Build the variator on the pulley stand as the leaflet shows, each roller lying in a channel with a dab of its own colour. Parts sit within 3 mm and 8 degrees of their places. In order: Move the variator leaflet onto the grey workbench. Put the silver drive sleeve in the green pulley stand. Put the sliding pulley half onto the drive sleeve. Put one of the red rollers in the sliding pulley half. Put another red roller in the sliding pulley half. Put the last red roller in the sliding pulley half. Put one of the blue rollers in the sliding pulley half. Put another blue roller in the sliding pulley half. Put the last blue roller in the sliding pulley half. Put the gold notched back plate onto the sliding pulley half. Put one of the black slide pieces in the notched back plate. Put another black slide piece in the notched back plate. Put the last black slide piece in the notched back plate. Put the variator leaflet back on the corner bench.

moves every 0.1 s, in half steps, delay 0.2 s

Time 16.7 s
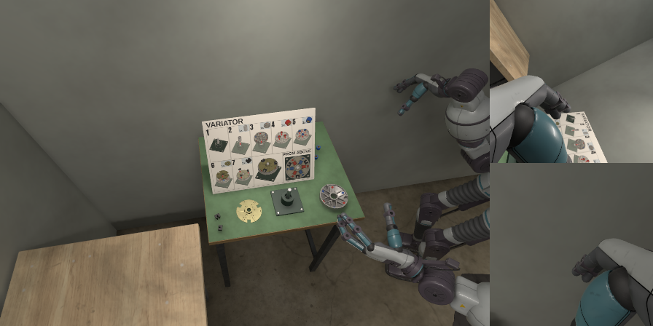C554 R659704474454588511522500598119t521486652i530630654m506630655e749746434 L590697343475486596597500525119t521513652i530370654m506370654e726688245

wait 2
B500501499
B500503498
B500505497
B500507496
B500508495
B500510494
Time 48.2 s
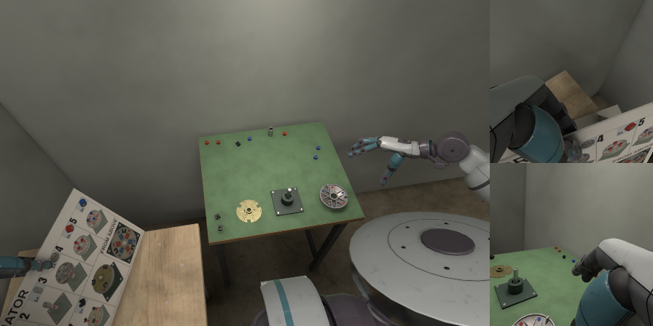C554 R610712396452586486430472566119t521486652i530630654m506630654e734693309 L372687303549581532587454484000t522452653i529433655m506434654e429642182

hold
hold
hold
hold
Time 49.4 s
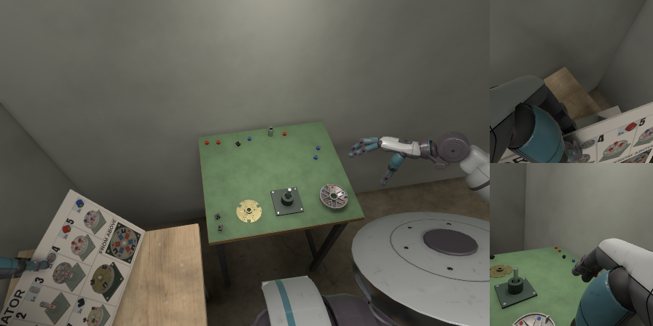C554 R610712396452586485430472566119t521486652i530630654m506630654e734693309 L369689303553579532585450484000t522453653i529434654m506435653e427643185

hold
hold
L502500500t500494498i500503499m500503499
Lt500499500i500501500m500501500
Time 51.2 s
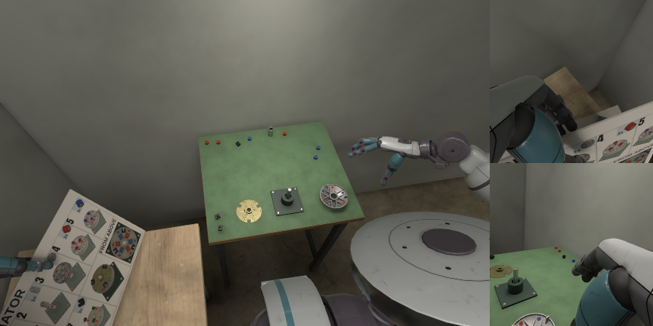C554 R610712396452586485430472566119t521486652i530630654m506630654e734693309 L369689303553579532585450484040t522472653i529412655m505412655e427642185

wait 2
L498498500
L496494501
L493488503
L489482502
L487476503
L485472503
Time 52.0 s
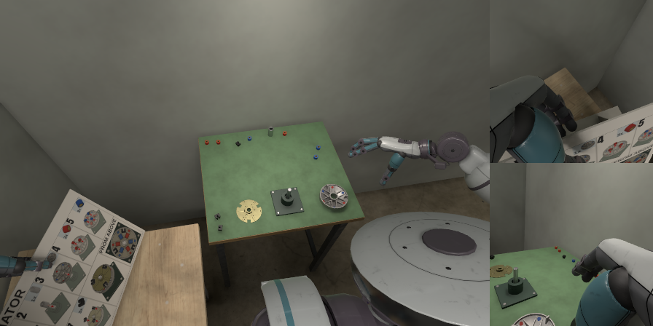C554 R610712396452586485430472566119t521486652i530630654m506630654e734693309 L369688303553579532585450484040t522472653i529412655m505412655e426642185

L485468503
L483462502
L489458502
L500458500
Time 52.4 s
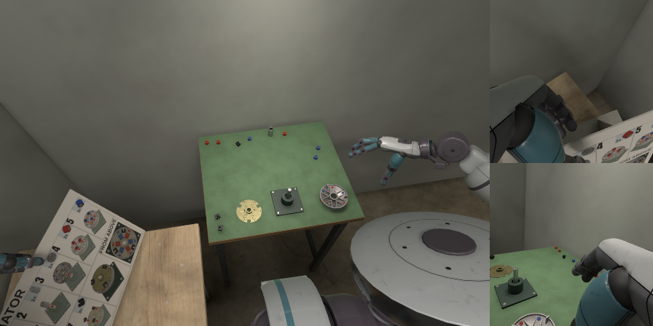C554 R610712396452586485430472566119t521486652i530630654m506630654e734693309 L366682304553579532585450484040t522472653i529412655m505412655e425641187

L509466498
hold
hold
L500500500
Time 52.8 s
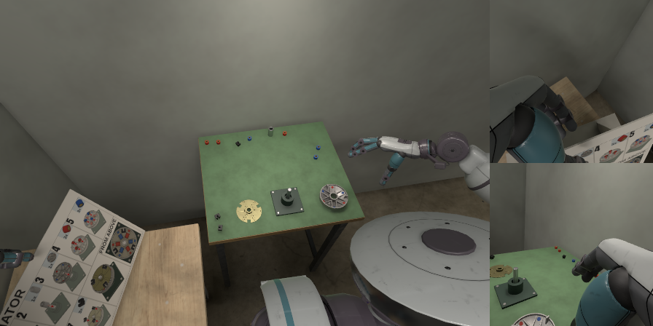C554 R610712396452586485430472566119t521486652i530630654m506630654e734693309 L365674304553579532585450484040t522472653i529412655m505412655e424640189

hold
R498498502t500501500i500499500m500499500 L502498502
R491492510t500504501i500496501m500495500 L505490513500506502500e492508508
R478484524502500500500t500508501i500492501m500492500 L514482528502514502500
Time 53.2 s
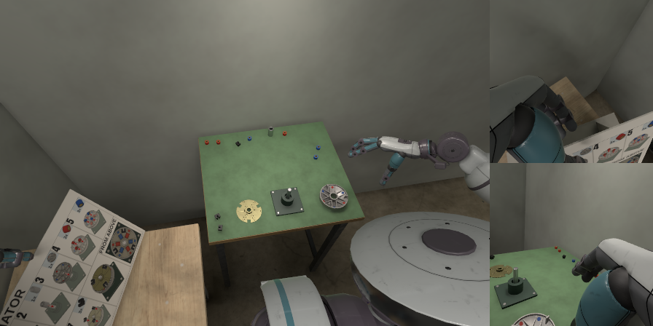C554 R610712396452586485430472566119t521486652i530630654m506630654e734693309 L365674304553579532585450484040t522472653i529412655m505412655e424639188

R460490542504496499500t500510501i500490501m500490500 L532474546503524505500
R442502556507494497500t500511500i500490500m500489500 L553472557505530507500
R429514570507492495500t500511500i500490500m500489500 L574472562506536510500
R421520574509490496500t500511500i500490500m500489500 L586478563508542510500
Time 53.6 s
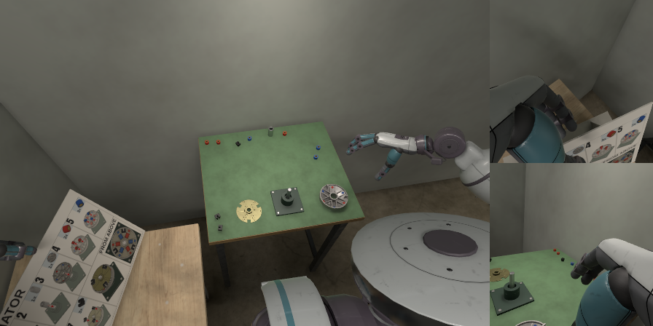C554 R606710400452587486430471565107t522494653i530621655m506623654e730700315 L369671308554579528584451476040t522472653i529412655m505412655e422641191

R419524576510488494500t500511500i500489500m500489500 L595484561510544510500e481524522
R417528575512488491500t500511500i500489500m500489500 L597492559510544510500e480526524
R417526577513486489500t500511500i500490500m500489500 L598498555510542509500e483524523
R417528577513486489500t500511500i500490500m500489500 L601506554510542509500e482522525
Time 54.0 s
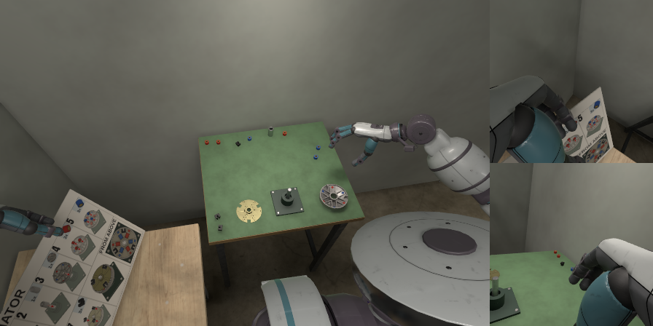C554 R592714415455589487424470558081t522507653i530608655m506609654e713714335 L385666321554583517577459452040t522472653i529412655m505412655e418643196

R417524577513484487500t500510500i500489500m500488500 L603510550512542509500
R417524575514482485500t500509500i500495500m500495500 L606516549513542507500
R415524575514482485500t500502500i500495500m500495500 L605522544515542507500
R415524575516482483500t500502500i500497500m500497500 L603528544515542506500e484524525
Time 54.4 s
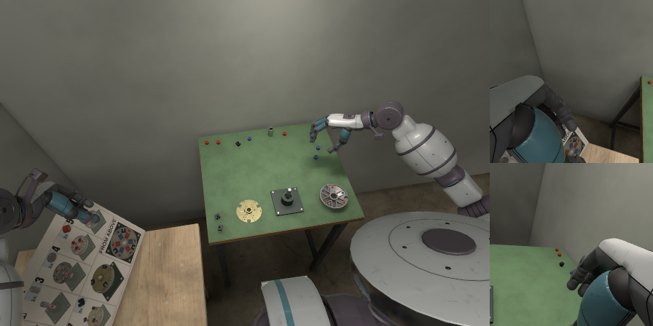C554 R575720430464593490416473548054t522521653i530595655m506595655e693718354 L405667331551586507562469428040t522472653i529412655m505412655e415647201

R415522575517482481500t500499500m500499500 L601532542515540506500
R417522575517480479500t500508499i500493499m500497499 L601534542516540504500
R415522575519480480500t500502500i500499500m500499500 L602538538518540504500
R416522573519480480500t500503500i500498500m500498500 L601542535518538502500
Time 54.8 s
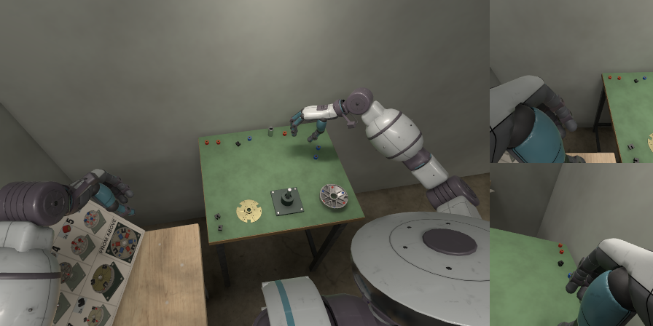C554 R559725446476597494408479533045t522524653i530590655m506590654e671716370 L426672340547588500540479411040t522472653i529412655m505412655e412651206

R420520570519480480500t500499500i500503500m500500501 L601546533518538502500e485518529
R426520563519482480500t500499500 L599548533516538500500e482520535
R438524556519486482500m500501500 L597552533516536500500e482514541
R451526544516488485500 L594556530519536498500e485512540
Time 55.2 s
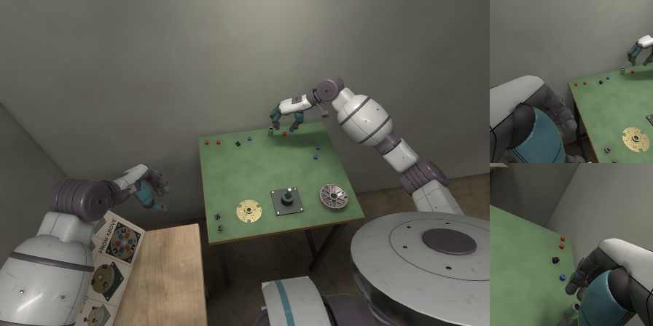C554 R542729461490600503402490517040t522528653i530587655m506589654e648708382 L446680347543590498515491402040t522472653i529412655m505412655e409654212

R470528532512492491500 L588556526519534498500e485514538
R481526520509496496500 L583552523517530496500
R493522511 L570548518513526497500
R497508503502500500500 L558542517511522496500
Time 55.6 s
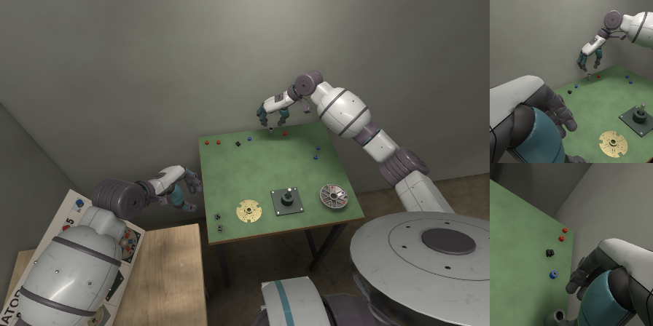C554 R532734471500599512400499508042t522527653i530589654m506589655e632702386 L465691354542591498489503401040t522472653i529412655m505412655e405656221

L540534513509516496500
L528526511507510497500
L515514506504506499500
hold
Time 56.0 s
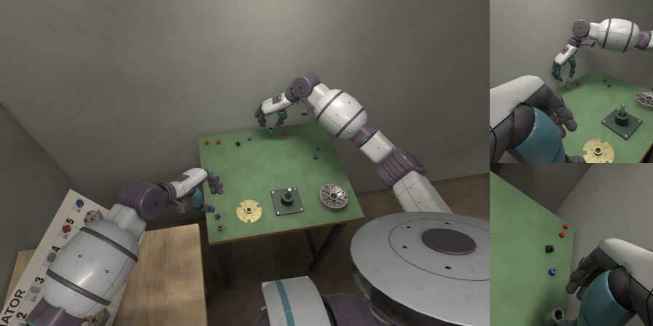C554 R531737472501599514400500507042t522527653i530589654m506589654e631702386 L477699357543590498473510404040t522472653i529412655m505412655e403658228

hold
hold
R502510500
R504520499
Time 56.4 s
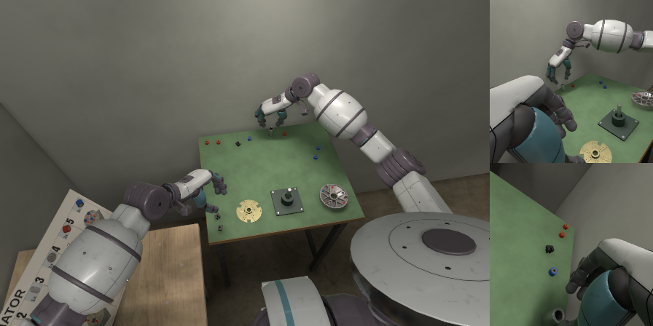C554 R531737472501599514400500507042t522527653i530589654m506589655e631703386 L479701358544590498471512405040t522472653i529412655m505412655e402658230

R505530497
R505530497e507508497 L500500502
R502528498
R502524500
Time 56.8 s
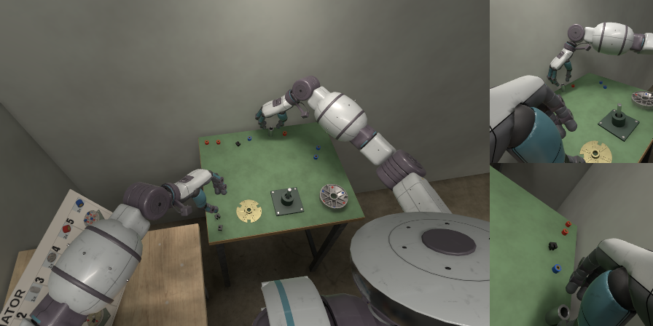C554 R532741472501599514400500507042t522527653i530589654m506589654e631704385 L479701358544590498471512405040t522472653i529412655m505412655e402658230

R500524500
R500518500
R500512500
R500510500
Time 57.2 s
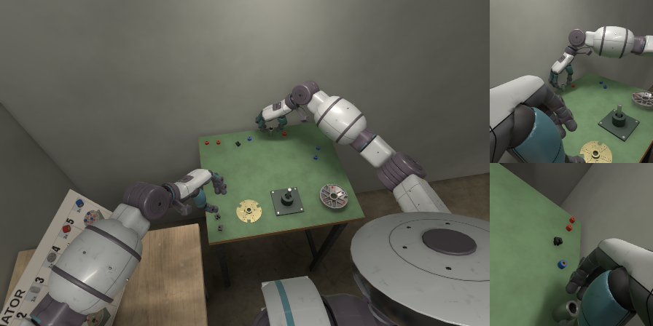C554 R532746472501599514400500507042t522527653i530589654m506589654e632706385 L479701358544590498471512405040t522472653i529412655m505412655e402658230

R500506500
hold
hold
R502502498t500501500i500499500m500498500
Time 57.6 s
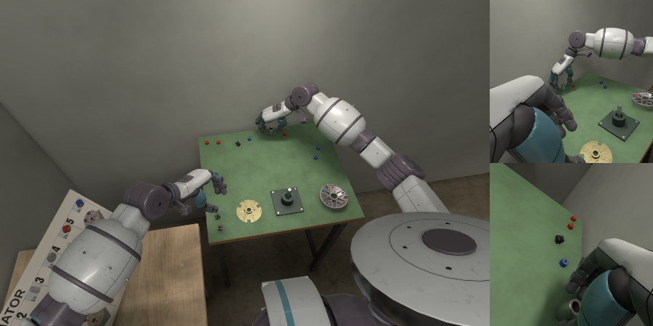C554 R532747472501599514400500507042t522527653i530589654m506589654e632707384 L479701358544590498471512405040t522472653i529412655m505412655e402658230

Rt500504500i500496500m500495500
hold
Rt500504500i500496500m500495500
Rt500503500i500496500m500495500
Rt500503500i500496500m500495500
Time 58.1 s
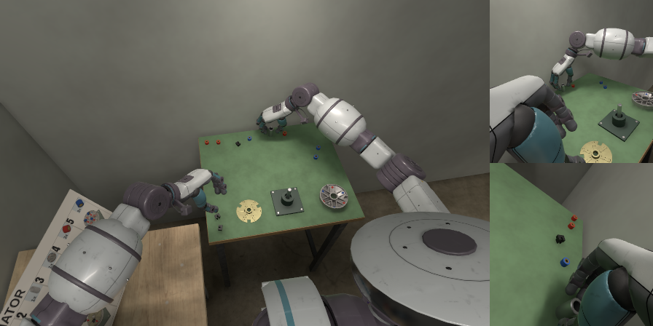C554 R532748471501599514400500507035t522530653i530586654m506585654e632707384 L479701358544590498471512405040t522472653i529412655m505412655e402658230

Rt500503500i500496500m500495500
Rt500503500i500495500m500495500
Rt500504500i500495500m500495500
Ri500495500m500495500
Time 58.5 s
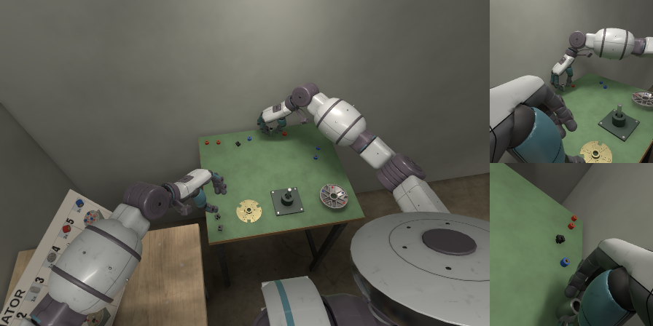C554 R532748471501599514400500507026t522533653i530581654m506579655e632707384 L479701358544590498471512405040t522472653i529412655m505412655e402658230

Rt499504500i500495500m500495500
Rt499504500i500495500m500499500
Rt499499500i500495500
Ri500495500
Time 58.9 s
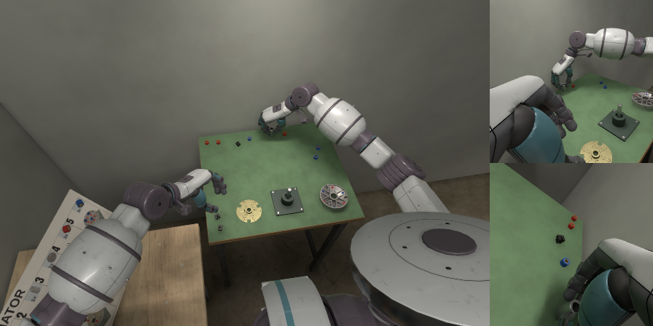C554 R532748471501599514400500507018t522537653i530575655m506574655e632707384 L479701358544590498471512405040t522472653i529412655m505412655e402658230

Rt500504499i500499499m500497499
Rt501509498i500498499m500496499
Ri500500499m500497499
Ri500498499m500497499
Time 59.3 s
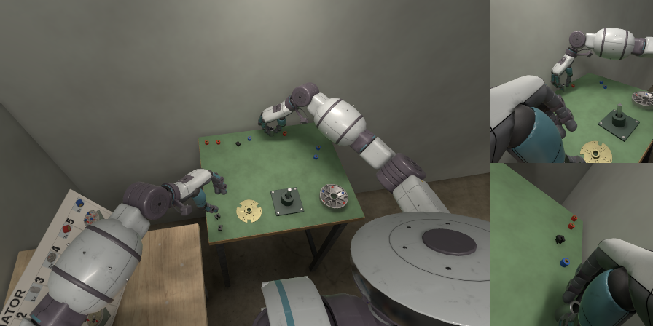C554 R532748471501599514400500507017t521536653i530572655m506574655e632707384 L479701358544590498471512405040t522472653i529412655m505412655e402658230

Ri500497499
hold
R499490496m500496498
R500478490t500507498
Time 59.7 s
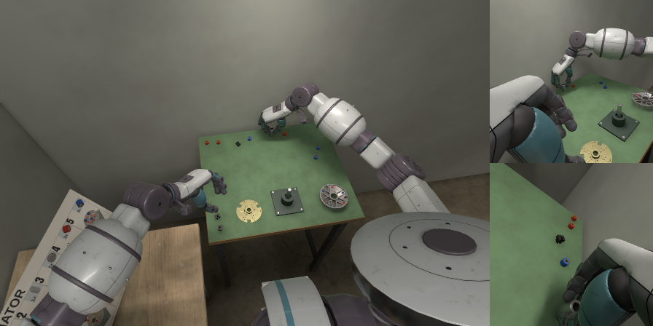C554 R532748471501599514400500507015t522538653i530572654m506574655e632707384 L479701358544590498471512405040t522472653i529412655m505412655e402658230

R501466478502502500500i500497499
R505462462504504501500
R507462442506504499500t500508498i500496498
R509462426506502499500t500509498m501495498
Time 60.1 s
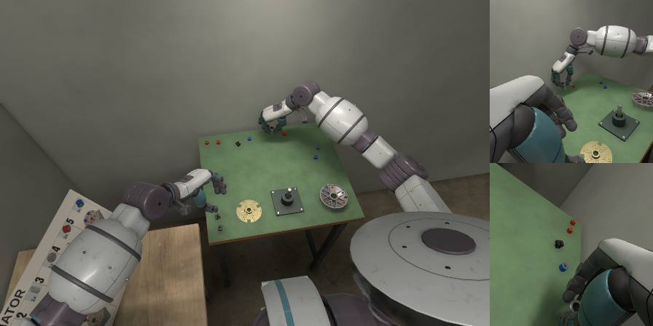C554 R532743468501599515400500508014t522538653i530572654m505574655e634707384 L479701358544590498471512405040t522472653i529412655m505412655e402658230

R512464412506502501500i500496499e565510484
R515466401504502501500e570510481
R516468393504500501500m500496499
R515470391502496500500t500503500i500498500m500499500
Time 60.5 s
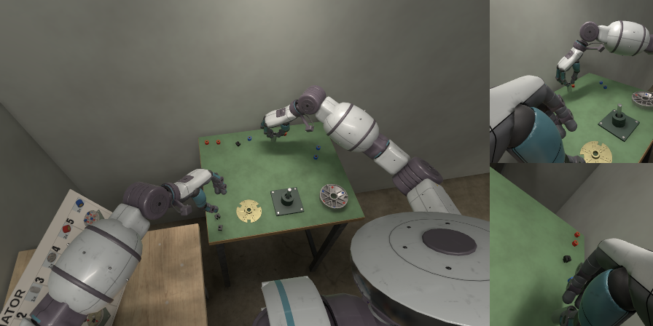C554 R534735453501598520401499510006t522544652i530569653m506571653e646709381 L479701358544590498471512405040t522472653i529412655m505412655e402658230

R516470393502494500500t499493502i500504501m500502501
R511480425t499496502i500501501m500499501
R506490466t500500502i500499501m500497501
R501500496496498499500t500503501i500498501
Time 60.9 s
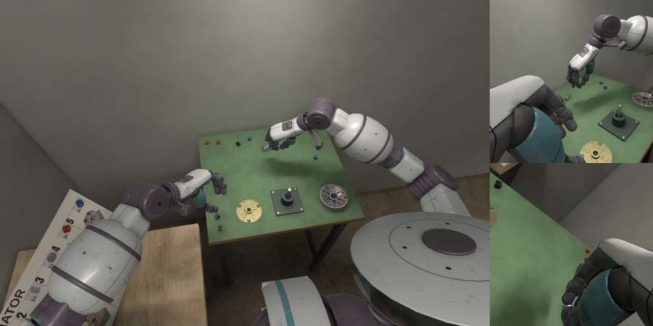C554 R537729432500597523400498508005t522544652i530569654m506570653e658711377 L479701358544590498471512405040t522472653i529412655m505412655e402658230

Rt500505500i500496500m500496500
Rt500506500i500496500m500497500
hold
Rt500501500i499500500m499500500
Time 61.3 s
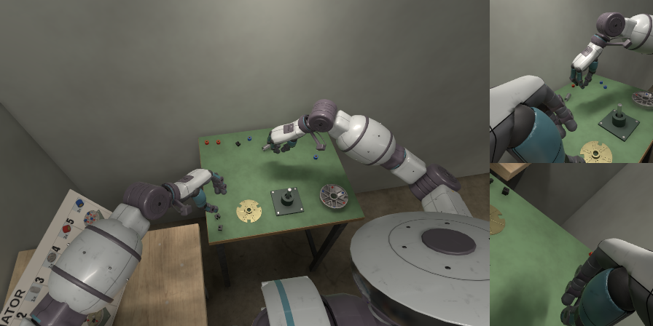C554 R537729430500598522400499507000t521547653i530567655m506566654e660712376 L479701358544590498471512405040t522472653i529412655m505412655e402658230

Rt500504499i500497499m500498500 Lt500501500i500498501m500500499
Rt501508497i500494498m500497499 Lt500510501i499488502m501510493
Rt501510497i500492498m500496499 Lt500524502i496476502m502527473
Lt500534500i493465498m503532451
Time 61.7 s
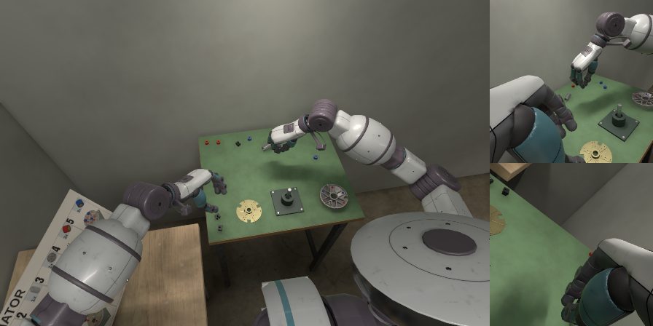C554 R538729430500598522400499507000t521550653i530565655m506564654e660712377 L479701358544590498471512405041t522472653i529410655m505413654e402658230

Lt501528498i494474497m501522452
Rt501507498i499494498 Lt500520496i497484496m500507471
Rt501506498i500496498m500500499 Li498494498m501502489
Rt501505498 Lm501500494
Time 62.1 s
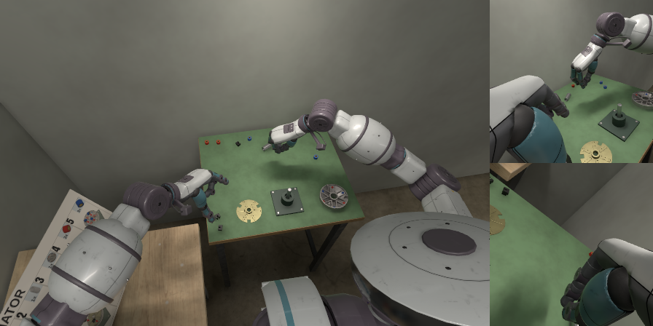C554 R538729430500598522400499507000t521551653i530564655m506562654e660712377 L479701358544590498471512405076t522506654i523375654m508446603e402658230

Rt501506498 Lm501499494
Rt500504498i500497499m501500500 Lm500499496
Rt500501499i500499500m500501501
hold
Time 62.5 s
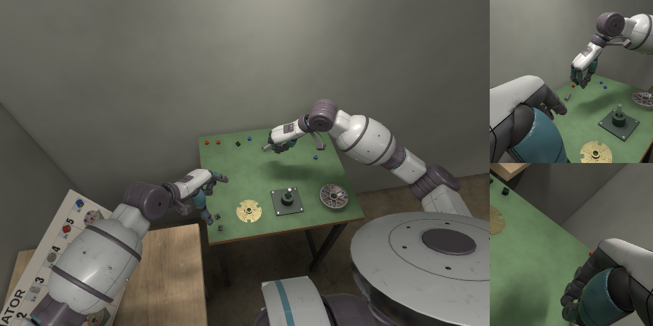C554 R538729430500598522400499507000t521551653i530565655m506562653e660712377 L479701358544590498471512405085t521514652i522371653m509446594e402658230

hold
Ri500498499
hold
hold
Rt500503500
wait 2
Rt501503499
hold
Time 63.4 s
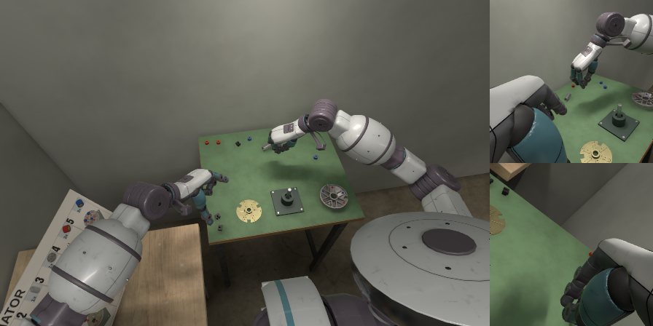C554 R538729430500598522400499507000t521550653i531565655m506563654e660712377 L479701358544590498471512405085t521514652i522371653m508446593e402658230

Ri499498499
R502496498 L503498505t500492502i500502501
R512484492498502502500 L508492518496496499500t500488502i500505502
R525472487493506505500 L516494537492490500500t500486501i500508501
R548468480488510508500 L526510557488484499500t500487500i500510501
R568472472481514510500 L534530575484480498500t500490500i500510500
